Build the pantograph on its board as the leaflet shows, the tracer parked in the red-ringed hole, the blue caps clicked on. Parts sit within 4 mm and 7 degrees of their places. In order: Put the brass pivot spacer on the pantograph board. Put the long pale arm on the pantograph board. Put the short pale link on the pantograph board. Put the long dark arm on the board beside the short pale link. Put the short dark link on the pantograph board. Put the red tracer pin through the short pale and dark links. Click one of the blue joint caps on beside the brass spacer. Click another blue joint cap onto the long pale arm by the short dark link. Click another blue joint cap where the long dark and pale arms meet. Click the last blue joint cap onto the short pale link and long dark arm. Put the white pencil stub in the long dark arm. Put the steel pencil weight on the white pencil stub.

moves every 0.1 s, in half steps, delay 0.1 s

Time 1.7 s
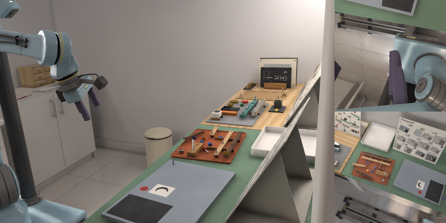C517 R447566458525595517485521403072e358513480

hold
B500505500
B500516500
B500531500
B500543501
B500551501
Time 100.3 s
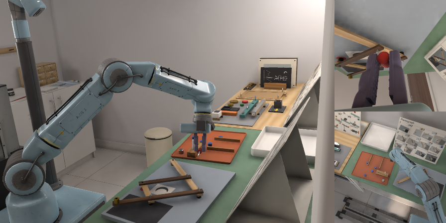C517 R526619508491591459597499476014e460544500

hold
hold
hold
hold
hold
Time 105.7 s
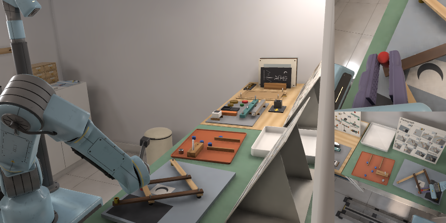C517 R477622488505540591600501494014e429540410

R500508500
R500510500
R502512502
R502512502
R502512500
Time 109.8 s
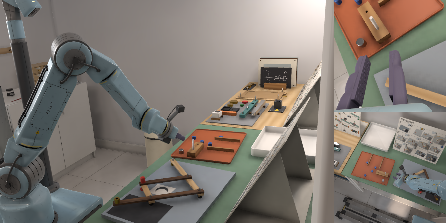C517 R512615534559561553566502425028e438522472

R523506530496518504500
R522508532496518504500
R522508532496516504500
R522506532496516504500
R521506530498516504500
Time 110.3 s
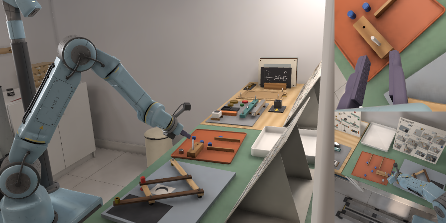C517 R518616542564565541553502415028e436524490

R522508532498516504500
R528516539496522504500
R532520551495526507500
R537526560495526507500
R545536563497530508500
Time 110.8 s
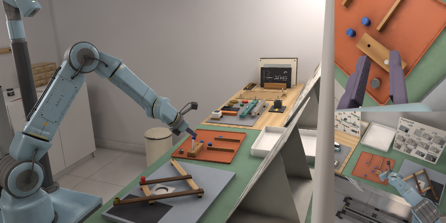C517 R526620553567570526535501406028e433530513

R546544569497532508500
R539544562497526506500
R529538547499520506500
R519526526498512504500
R511514513498506502500
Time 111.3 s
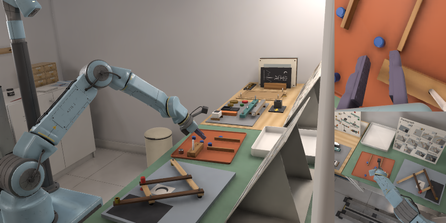C517 R536630568566574508512500401028e438549533

R505506508
R504504504e508504497
Re506500495
hold
hold
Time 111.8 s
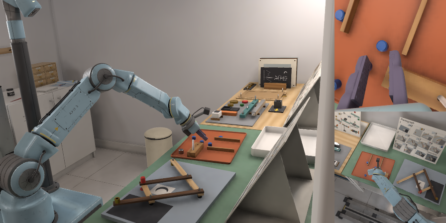C517 R537631570566575507511500401028e440552534

hold
R512514503500502500500
R525528507e530528499
R529536507e536532494
R523530504502500498500e528526495
R511524505e516518498
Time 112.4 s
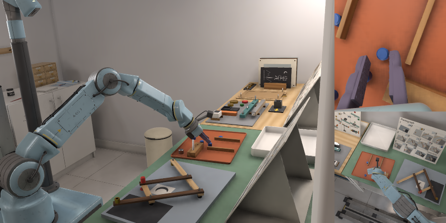C517 R541636571566575506510500400028e445556534

R505514506
hold
hold
R500500500500500500482
hold
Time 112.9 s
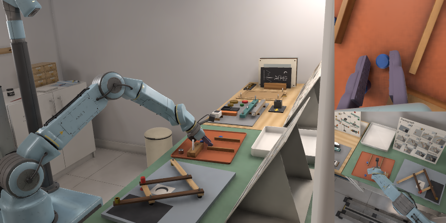C517 R543640572567574507510500400028e447559534

hold
hold
hold
hold
hold
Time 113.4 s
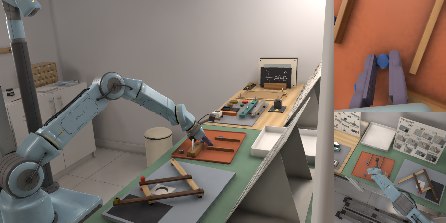C517 R543640572567574507510500400017e448559534

hold
R500478500
R498454496e503470472
R484436484500502500500e495448456
R466430469500506500500e481432452
R449434457500510500500
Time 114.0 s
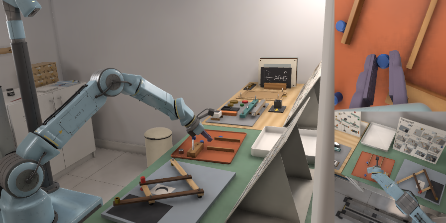C517 R542632570567574506509500400017e447553528

R438448446500512500500
R431466441498514500500
R427478436498516500500
R424486432498518500500
R424492432500518502500
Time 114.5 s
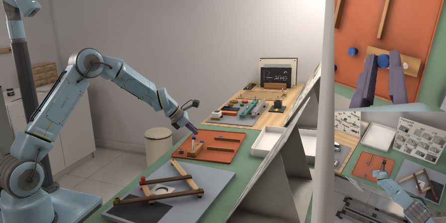C517 R525619556568574499498500400017e431535522

R422498432500518502500
R424506432498518500500
R424518434498518500500
R429528437498516500500e441496527
R442534450498512500500e450506536
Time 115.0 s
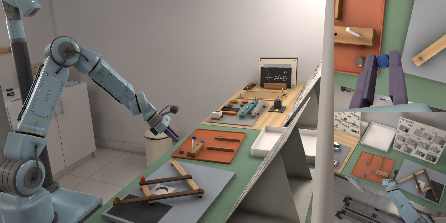C517 R504619538567574488483500402017e414526521

R458532464498508500500
R475524477500506500500
R484514486500504500500
R491508493
hold
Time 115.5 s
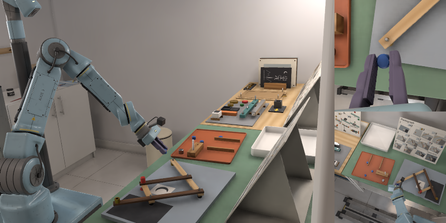C517 R494625529566574483475500403017e405528529

hold
hold
hold
R500500500
R510502497
R528502495
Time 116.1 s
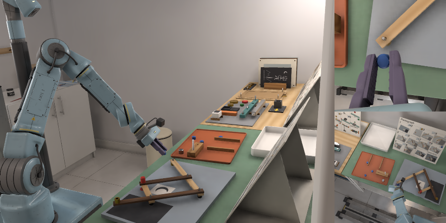C517 R493626528566574483475500403017e404528529

R537504492
R537506492
R528508495
R512510497
R502510500
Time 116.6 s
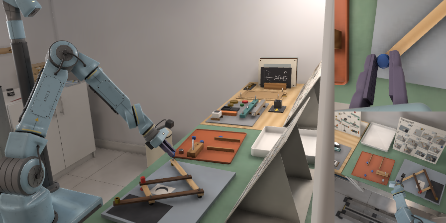C517 R502628526565574483475499403017e411531530

R500506502
R500504500
hold
hold
hold
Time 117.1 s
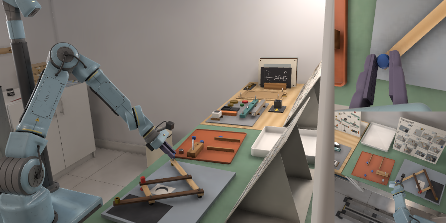C517 R502629527566574483475500403017e411533532

R500504500
R500508500
R500512500
R500514500
R500516500
R500514500
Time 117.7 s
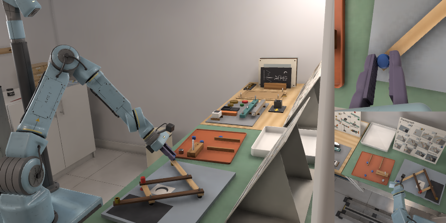C517 R502631526565574483475499403017e410535536

R500514500
hold
hold
R500504500498500502500
R500496500
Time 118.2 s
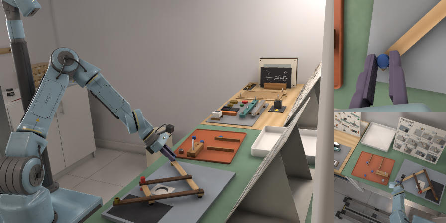C517 R502632527566573483475500403017e409538539

R500492500
hold
R500492500
hold
hold
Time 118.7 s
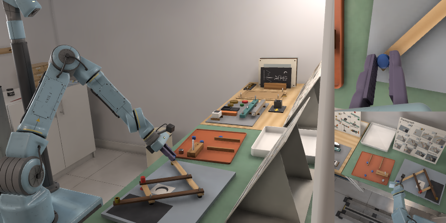C517 R502631526565574483475499403017e411535535

hold
R498502500
R498504500
hold
R500498500
hold
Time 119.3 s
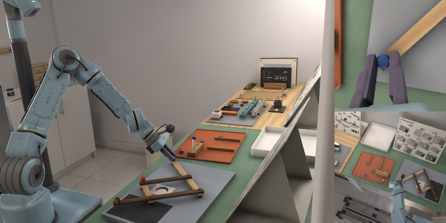C517 R502632527565574483475499403017e411536536

hold
R500498500500500500510
hold
hold
hold
hold
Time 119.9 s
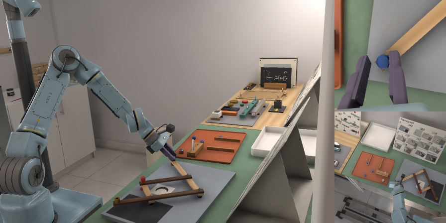C517 R502632526565574483475499403027e411535536

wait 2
R494480501
R490460505500498500500
R505452528500496498500
R524462556500496496500
R538480574499494494500
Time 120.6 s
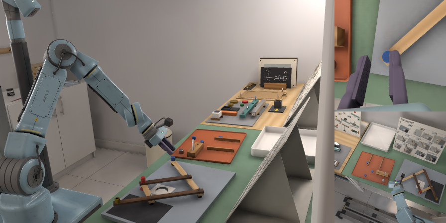C517 R501625529566573484477499403027e411529527

R545496584499492492500
R550506587499490492500
R550510589499490492500
R550512589499490492500
R550514587499490492500
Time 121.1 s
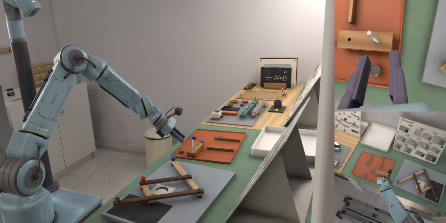C517 R513624551572569488484499401027e419536532

R549516583499490492500
R545520580501492492500
R538522568501492494500
R528518549500494496500
R517512530500496496500
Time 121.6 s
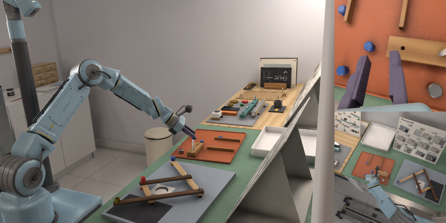C517 R526629573576564493491500400027e429550541

R508508517
R503504510
R502502504
R502500502
hold
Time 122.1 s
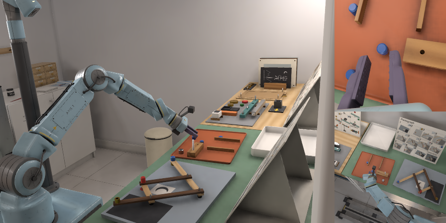C517 R528631578578563494493500400027e431554543

R500500500
hold
R502502500
R514516502
R525528503
R527534503
R522532502
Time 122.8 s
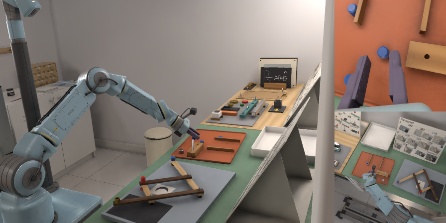C517 R531634578578563494493500400027e434557543

R513526505
R506514503
R502506502
hold
hold
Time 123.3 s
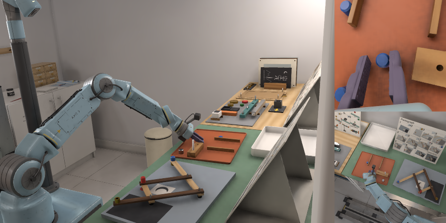C517 R534639579578563495493500400027e437562545

R500500500500500500483
R500500500
hold
hold
hold
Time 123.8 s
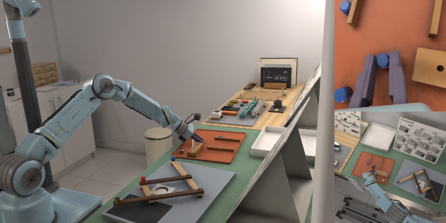C517 R534639579578563495493500400017e437562545

hold
hold
hold
R500474500
R497448494
R491432471502494500500e479442472
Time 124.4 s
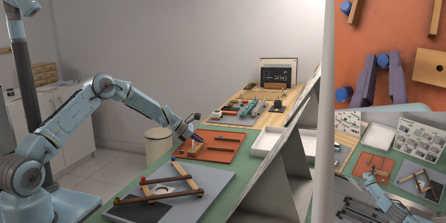C517 R535638579578563494493500400017e437561544

R486432445500488500500
R482436426500482500500
R481448416500480500500
R482466426500482500500
R484482443500484500500
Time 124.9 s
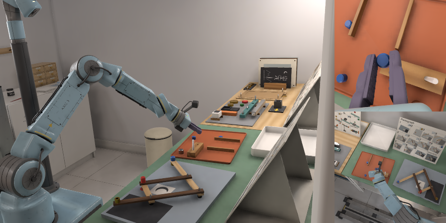C517 R531620564578563504506500400017e428543534

R489492451500486500500
R487492451500486500500
R485490437500482500500e472502519
R481488422500478500500e489488495
R480486408500474500500
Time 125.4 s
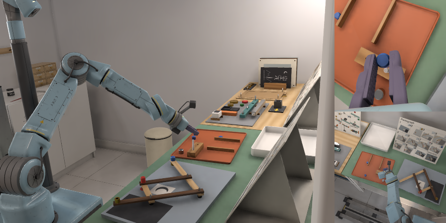C517 R526617549576563516521500402017e417542540

R473490404500470500500
R474492396500470500500
R474496394500470500500
R474502396500470500500
R473506398500470500500
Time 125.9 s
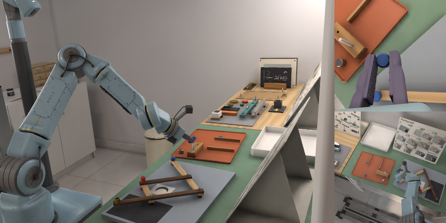C517 R519614522569563535546500411017e422533528

R473516398500470500500
R475526402500472500500
R478532410500476500500e561506435
R480534424498482502500
R486528445498488502500
